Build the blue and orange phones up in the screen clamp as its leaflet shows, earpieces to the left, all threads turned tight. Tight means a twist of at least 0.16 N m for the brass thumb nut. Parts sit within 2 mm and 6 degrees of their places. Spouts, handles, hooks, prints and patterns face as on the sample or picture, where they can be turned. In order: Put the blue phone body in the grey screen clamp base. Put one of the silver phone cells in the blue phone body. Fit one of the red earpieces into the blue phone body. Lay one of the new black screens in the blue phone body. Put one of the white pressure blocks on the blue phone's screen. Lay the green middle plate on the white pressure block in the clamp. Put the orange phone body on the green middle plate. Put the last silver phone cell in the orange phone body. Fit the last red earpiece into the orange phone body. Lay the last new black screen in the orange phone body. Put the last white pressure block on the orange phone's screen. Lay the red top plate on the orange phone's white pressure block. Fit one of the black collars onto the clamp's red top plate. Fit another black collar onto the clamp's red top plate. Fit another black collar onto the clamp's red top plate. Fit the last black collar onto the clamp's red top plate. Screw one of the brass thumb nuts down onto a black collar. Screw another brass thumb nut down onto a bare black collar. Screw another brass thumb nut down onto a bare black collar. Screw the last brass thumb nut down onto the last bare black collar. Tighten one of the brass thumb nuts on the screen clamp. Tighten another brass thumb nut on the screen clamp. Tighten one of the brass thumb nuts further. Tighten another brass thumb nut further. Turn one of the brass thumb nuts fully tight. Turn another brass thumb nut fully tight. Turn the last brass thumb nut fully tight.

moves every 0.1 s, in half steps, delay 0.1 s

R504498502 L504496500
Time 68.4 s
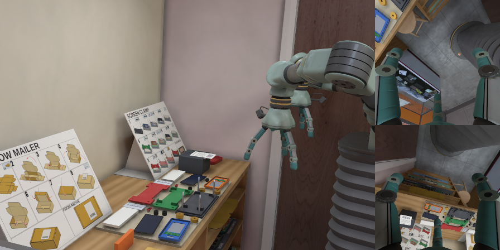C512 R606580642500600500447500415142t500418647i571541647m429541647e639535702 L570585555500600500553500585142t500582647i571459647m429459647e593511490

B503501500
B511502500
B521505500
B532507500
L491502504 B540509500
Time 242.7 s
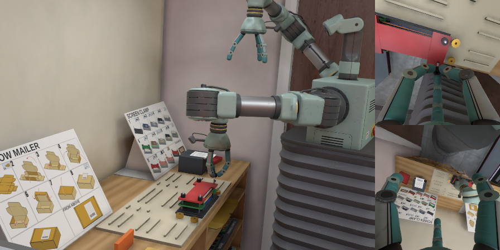C512 R562518658500600500447500415142t500418647i571541647m429541647e610487700 L532619616500600500457500590010t500512647i512493647m488493647e515547549

hold
hold
L504498502
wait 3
L504498502
L503502504500498500500
L503506504
L504510502
L504510500
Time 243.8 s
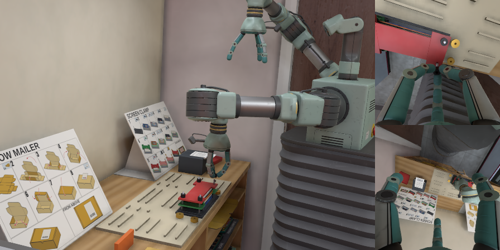C512 R562518658500600500447500415142t500418647i571541647m429541647e610487700 L532619617500600500456500590010t500512647i512493647m488493647e515547550

L503508499i491504495m506503497
L502504501
L502504501
L504504502
L504506500
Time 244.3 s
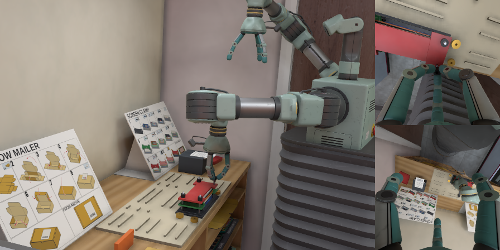C512 R562518658500600500447500415142t500418647i571541647m429541647e610487700 L532622617500600500456500590010t500512647i511493647m488493647e515549550

hold
hold
hold
hold
hold
L502502501
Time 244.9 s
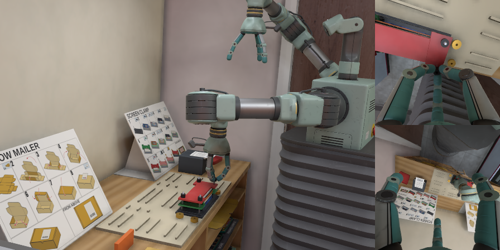C512 R562518658500600500447500415142t500418647i571541647m429541647e610487700 L532623617500600500456500590010t500512646i511493647m488493647e515550550

L502506501
L504512502
L504512502
L504510502
L503506499t500496498i494504497m505502498
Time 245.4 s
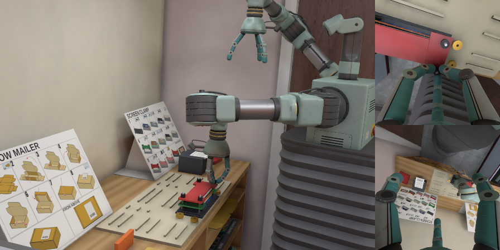C512 R562518658500600500447500415142t500418647i571541647m429541647e610487700 L532625617500600500456500590010t500512646i511493647m488493647e515551550

L503502499t500499499i498501499m502501499
Lt500501500i501500500m499500500
Lt500502500i502499500m498499500
Lt500503500i503498500m497498500
Lt500504500i503498500m496498500
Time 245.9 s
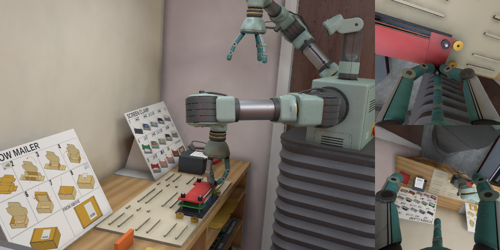C512 R562518658500600500447500415142t500418647i571541647m429541647e610487700 L532626617500600500456500590014t500514647i514492647m486493647e515551550

Lt500505500i503498500m497498500
hold
L504494502
L503484504502496501500
L505474507502486501500t500504500i504498500m497498500
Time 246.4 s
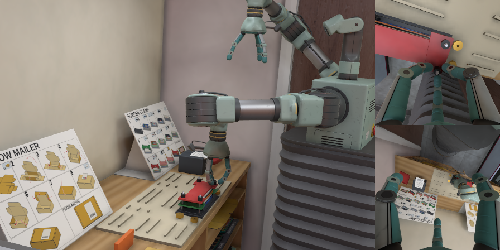C512 R562518658500600500447500415142t500418647i571541647m429541647e610487700 L532625617500600500456500590023t500519647i517490647m483490647e515551550

L509466513500460500500
L513468522500434500500
L516476530500414500500
L516490535500406500500
L518502536500404500500
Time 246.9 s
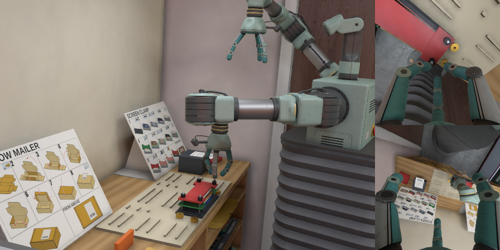C512 R562518658500600500447500415142t500418647i571541647m429541647e610487700 L534620621500600501422499563030t500523647i520488647m480489647e515551553

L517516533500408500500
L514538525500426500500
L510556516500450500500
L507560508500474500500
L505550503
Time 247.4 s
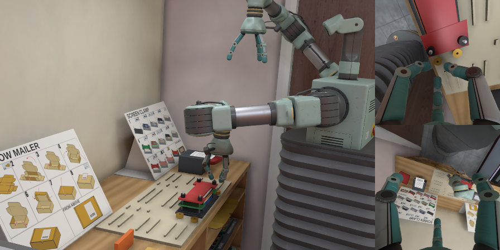C512 R562518658500600500447500415142t500418647i571541647m429541647e610487700 L536627627500600500400500510030t500523647i520488647m480489647e515561560

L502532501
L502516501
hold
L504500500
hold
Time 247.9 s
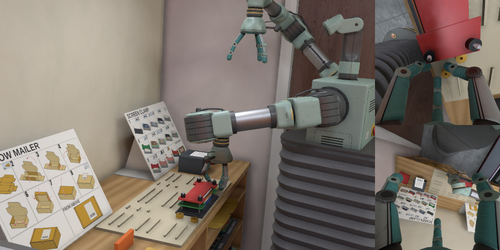C512 R562518658500600500447500415142t500418647i571541647m429541647e610487700 L536634627500600500400500508030t500523647i521488647m480489647e515566561

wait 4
L502492505499488502500
L500488509499472502500
L500488518500446500500
L497490523500426500500
L497494528500412500500
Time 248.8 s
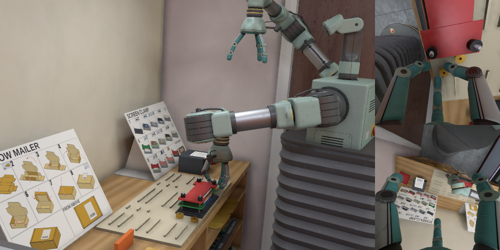C512 R562518658500600500447500415142t500418647i571541647m429541647e610487700 L536632629500600500400500492030t500523647i521488647m480489647e515567562

L497498528500410500500
L499500524502426501500e504520522
L500502518502446501500
L500504509501472503500
L501504503500488500500
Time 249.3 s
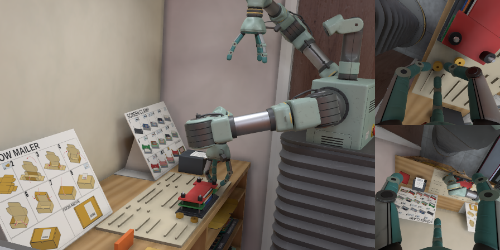C512 R562518658500600500447500415142t500418647i571541647m429541647e610487700 L535632634500600500423500436030t500523647i521488647m480489647e516572567

L502504501
L502500501500500500500
hold
hold
hold
hold
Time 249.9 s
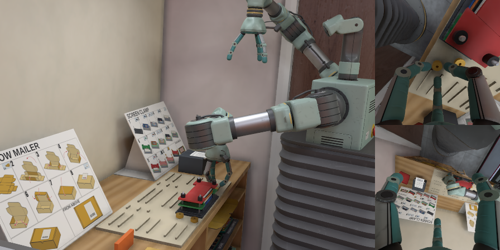C512 R562518658500600500447500415142t500418647i571541647m429541647e610487700 L535633635500600500427500432030t500523647i521488647m480489647e517573567

hold
L504506500
L504516500
L504524500
L503524499
L503518499500500500500
L503510499
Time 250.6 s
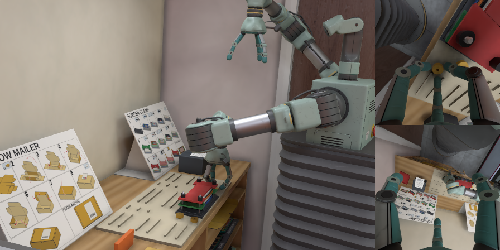C512 R562518658500600500447500415142t500418647i571541647m429541647e610487700 L535637635500600500427500432030t500523647i521488647m480489647e517575567

hold
hold
L502498501t500496500i496502500m504502500
Lt500495500i495503500m505503500
Lt500495500i495503500m505503500
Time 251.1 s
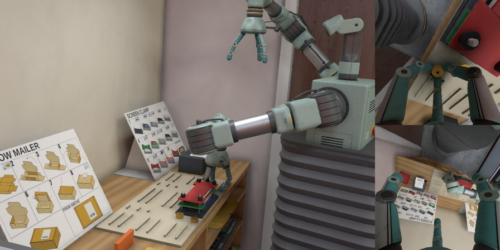C512 R562518658500600500447500415142t500418647i571541647m429541647e610487700 L535639635500600500427500432027t500521647i519489647m481489647e518576567

Lt500495500i495503500m505503500
Lt500499500i499501499m502501499
Lt500497498i495503497m506503497
Lt500493497i491505495m510506495
Lt500491496i488506494m512507494
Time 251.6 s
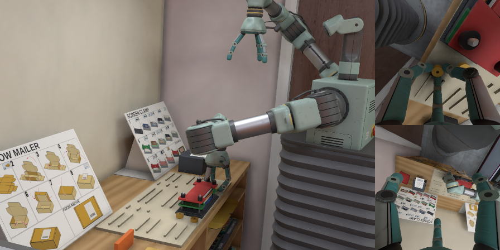C512 R562518658500600500447500415142t500418647i571541647m429541647e610487700 L535639635500600500427500432021t500519647i516491647m484491647e518576567

Lt500491496
hold
hold
L503492499
L503486499
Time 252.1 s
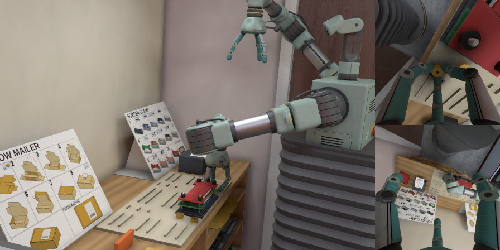C512 R562518658500600500447500415142t500418647i571541647m429541647e610487700 L535639635500600500427500432019t500518646i515491646m485491647e518576567

L501472498500496500500
L496456496500488500500
L483438485500462500500
L469426473500436500500
L456432462500412500500
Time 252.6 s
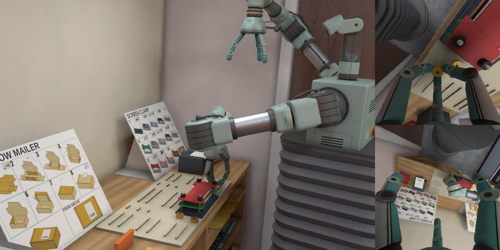C512 R562518658500600500447500415142t500418647i571541647m429541647e610487700 L533631633500600500437500422019t500518646i515491646m485491647e517573566

L450444457500402500500i490507495m511507494
L449456454499398502500
L452464458499402502500
L461472467500418500500
L473482478500440500500
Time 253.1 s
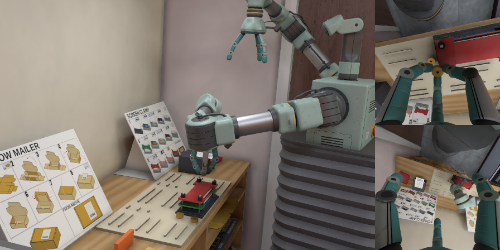C512 R562518658500600500447500415142t500418647i571541647m429541647e610487700 L521619623500600500508500400019t500518646i515491646m485491647e517569555

L487492487500468500500
L496500494
L502502501
hold
hold
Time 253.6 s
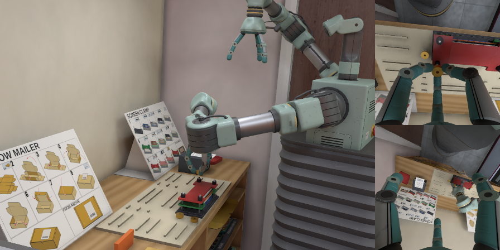C512 R562518658500600500447500415142t500418647i571541647m429541647e610487700 L518619621500600500528500404019t500518646i515491646m485491647e517570552

hold
L503498499
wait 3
L504498502
L502500501500498500500
L502504501
L503504499
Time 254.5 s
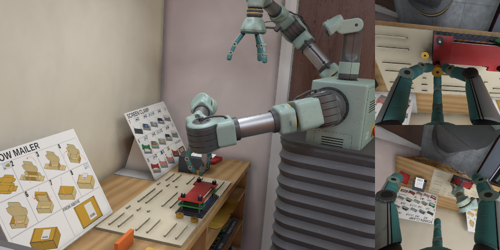C512 R562518658500600500447500415142t500418647i571541647m429541647e610487700 L518619621500600500528500404019t500518646i515491646m485491647e517570552

L503504499
L503502499
L504504502
L504504502
L504504502
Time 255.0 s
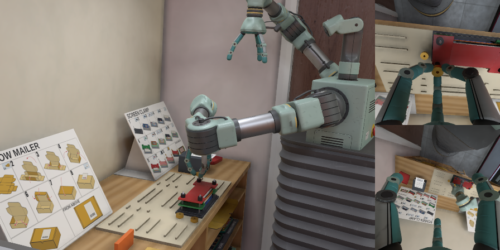C512 R562518658500600500447500415142t500418647i571541647m429541647e610487700 L518621621500600500528500404019t500518646i515491646m485491647e518571551

L502504501
L503504499
hold
L504498500
hold
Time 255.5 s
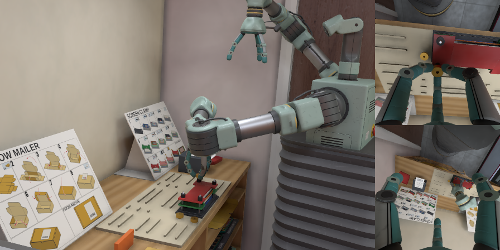C512 R562518658500600500447500415142t500418647i571541647m429541647e610487700 L518622621500600500528500404019t500518646i516491646m485491647e518572551

hold
L504498500500524500500t500490496i488508494m512509493
L504498500500554500500t500490495i487508493
L504496500500592500500m513509492
L504496500500618500500
L503498499500634500500m514508492
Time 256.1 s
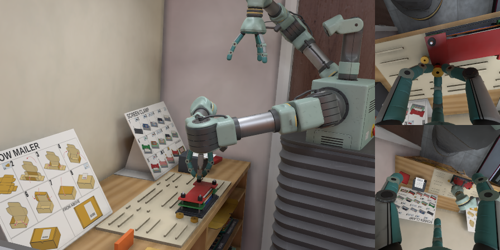C512 R562518658500600500447500415142t500418647i571541647m429541647e610487700 L518622621500600500490500400019t500518646i514491646m484492647e517570551

L503496499500638500500i489509493
L503496499500640500500
L503496499499640502500
L503496499499640502500
L503496499497640501500i490510494
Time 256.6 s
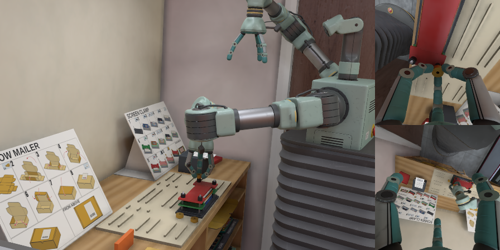C512 R562518658500600500447500415142t500418647i571541647m429541647e610487700 L518622621500600500407500463019t500518646i514491646m484492646e516562551

L502496501498640499500
L504496502498640499500
L503496499500640500500
L503496499500640500500
L503496499500640500500
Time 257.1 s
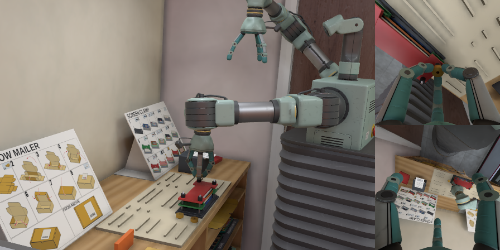C512 R562518658500600500447500415142t500418647i571541647m429541647e610487700 L518622621500600500425500567019t500518646i515492646m485492646e515554552

L502496501500640500500
L502496501500640500500
L502496501500640500500t500489495m514507493
L502496501499640502500
L503496499499640502500
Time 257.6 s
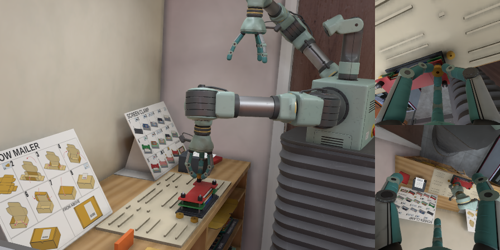C512 R562518658500600500447500415142t500418647i571541647m429541647e610487700 L518622621500600500526500597019t500518646i515492646m485492646e515547552

L504496500498640499500
L504496502498640499500
L502496501498640499500
L502496501500642500500
L504496500500640500500e502470514
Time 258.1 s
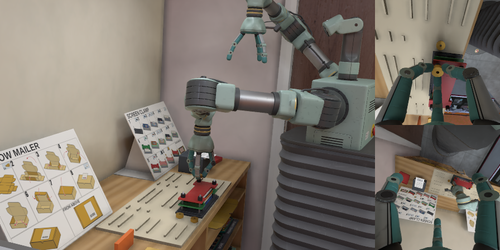C512 R561518658500600500447500415142t500418647i571541647m429541647e610487700 L518622621500600500598500520019t500518646i515492646m485492646e515541554

L504496500500636500500
L504496500500616500500
L504496500498588499500
L504496500497552501500
hold
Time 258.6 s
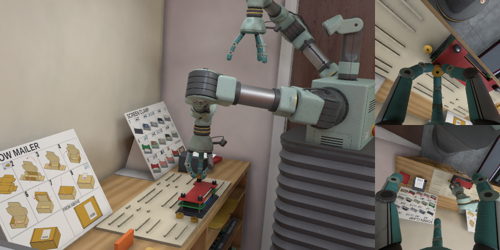C512 R561518658500600500447500415142t500418647i571541647m429541647e610487700 L518623621500600501579500439019t500518646i515492647m485491646e515536556

L504496500500506500500
hold
hold
L503496499500492500500t500492497i491507495m509507495
L504496500500480500500t500497499i497502499m503502499
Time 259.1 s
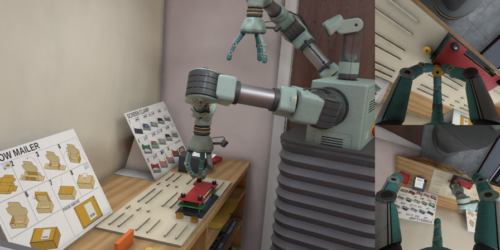C512 R561518658500600500447500415142t500418647i571541647m429541647e610487700 L518623621500600500572500431019t500518646i515492647m485491646e515535556

L504496500500460500500t500501500i501500500m499500500
L504496500500440500500t500502500i502499500m498499500
L503496499500410500500t500503500i503498500m497499500
L503498499501382503500t500504500i503498500m497498500
L503498499501364503500t500505500i504497500m495497500
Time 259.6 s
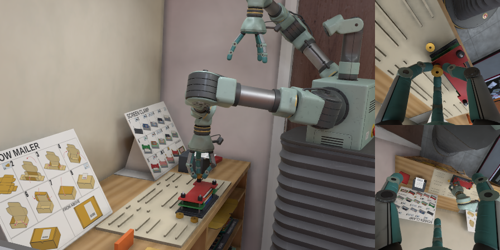C512 R562517658500600500447500415142t500418647i571541647m429541647e610487700 L518622621500600500595500470025t500521646i518490647m483490647e515537556

L504498502502360501500
L504498502500358500500
L504498502500358500500
L504498500500358500500
L502498501502360501500
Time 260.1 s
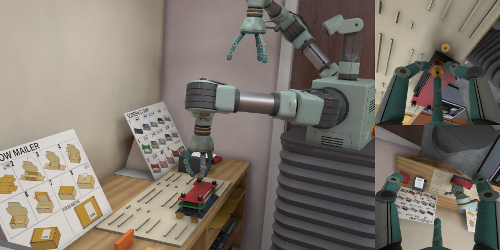C512 R562518658500600500447500415142t500418647i571541647m429541647e610487700 L518623621500600500569501572034t500525646i522488647m478487647e515543554

L502496501502360501500
L502496501502358501500
L504498500500358500500
L504498500500358500500
L504498502500360500500
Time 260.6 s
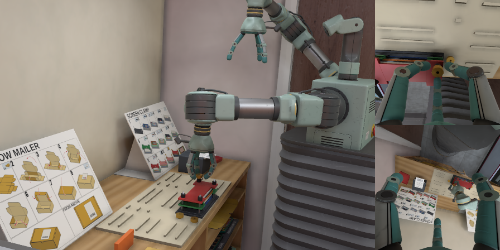C512 R562518658500600500447500415142t500418647i571541647m429541647e610487700 L518622621500600500466500594034t500525646i522488647m478487647e515550552

L502496501502358501500
L503498499502358501500
L503498499499358502500
L504498500500360500500
L504496502500360500500i499500499m501501499
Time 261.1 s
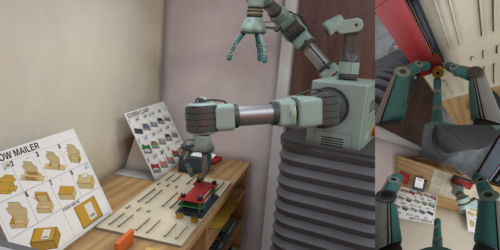C512 R562518658500600500447500415142t500418647i571541647m429541647e610487700 L518623621500600500401500510034t500525646i522488647m478487647e515557551

L504496502500360500500t500497499i494503498m505503498e503526504
L504498502500358500500t500498500i498501500m502501500
L504498502502358501500t500497499i496502499m504502499
L504498502502362501500t500499501i499500501m501501501
L502496501500384500500t500497501i497502501m503502501
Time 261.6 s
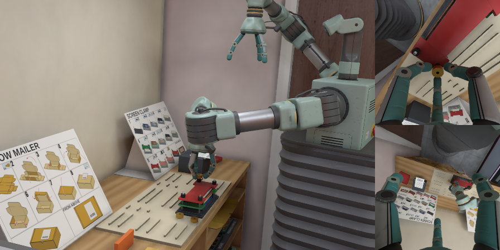C512 R562518658500600500447500415142t500418647i571541647m429541647e610487700 L518623621500600500447500415027t500522646i518490646m482489646e516564551

L503496499500412500500t500497501i497502501m503502501
L503498499499452502500t500495500i496503500m504502500
L504498500499488502500t500495500i499500500
L502498501500524500500t500495500i499500499m500501499
L502498501500552500500t500497498i494503497m505504497
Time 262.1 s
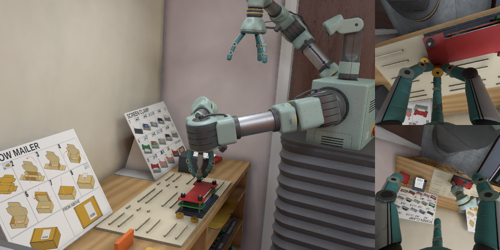C512 R562518658500600500447500415142t500418647i571541647m429541647e610487700 L518622621499600500492500400021t500518647i517491647m484490647e517569551

L502498501500586500500t500493496i489507495m511506495
L502498501500610500500t500490494i484510492m516508492
L502496501500626500500i485509492
L502496501500630500500t500490495
L502496501499632502500
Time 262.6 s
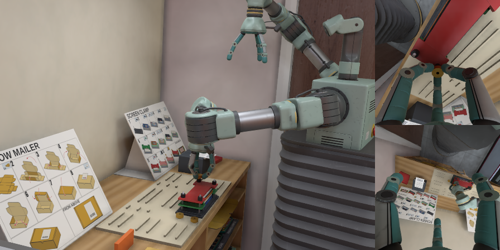C512 R562518658500600500447500415142t500418647i571541647m429541647e610487700 L518623621500600500426500433019t500517646i515492647m485491646e516564551

L502496501499632502500
L504496502499632502500
L504496502498630499500
L504496502498630499500
L504496502498632499500
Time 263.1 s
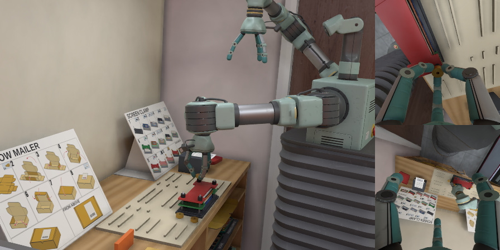C512 R562518658500600500447500415142t500418647i571541647m429541647e610487700 L518623621500600500405500530019t500517646i515492647m485491646e515556551

L504496502500632500500
L504496500500632500500
L504496500500632500500
L504496500500632500500
L504496500500632500500
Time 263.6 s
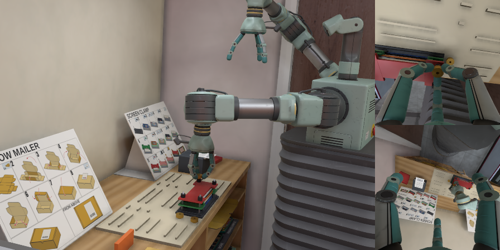C512 R561518658500600500447500415142t500418647i571541647m429541647e610487700 L518623621500600500478500597019t500517646i515492647m485491646e515550552

L504496500500630500500
L504496500500630500500
L504496500497632501500
L504496500497632501500
L504496500500632500500
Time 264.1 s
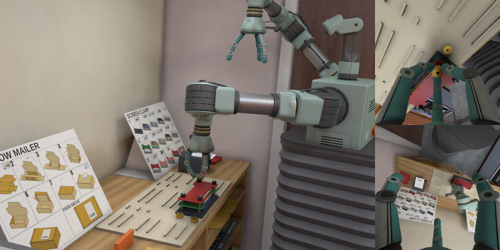C512 R562518658500600500447500415142t500418647i571541647m429541647e610487700 L518623621499600500573501569019t500517646i515492647m485491646e515544554

L503496499500630500500
L503496499500632500500
L503496499498632499500
L503496499498632499500
L503496499498630499500
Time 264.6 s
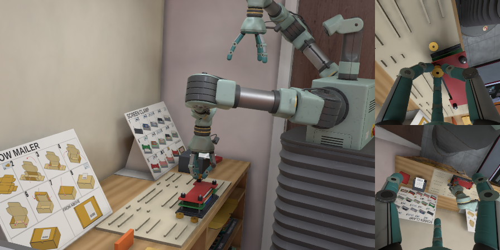C512 R562518658500600500447500415142t500418647i571541647m429541647e610487700 L518623621500600500596500472019t500517646i515492647m485491646e515539555

L503496499500628500500e502476514
L503496499500608500500
L503496499499582502500
L503496499499548502500
hold
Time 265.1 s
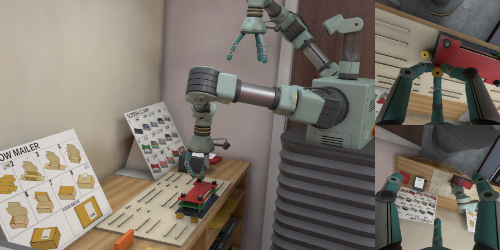C512 R562518658500600500447500415142t500418647i571541647m429541647e610487700 L518623621500600500543500410019t500517646i515492647m485491646e515534557

hold
hold
L503496499500492500500t500492497i489505495m511505495
L503496499500482500500t500497499i496502498m504502498
L503496499500462500500t500501500i501500500m499500500
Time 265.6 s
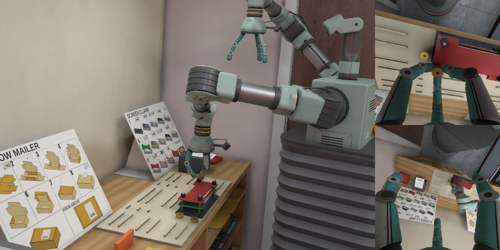C512 R562518658500600500447500415142t500418647i571541647m429541647e610487700 L518623621500600500541500409019t500517646i516492647m485491647e515533557

L502496501500440500500t500502500i501499500m498500500
L502496501500410500500t500503500i502499500m497499500
L503498499500384500500t500504500i503498500m496499500
L503498499502368501500t500505500i504497500m495498500
L503498499502362501500
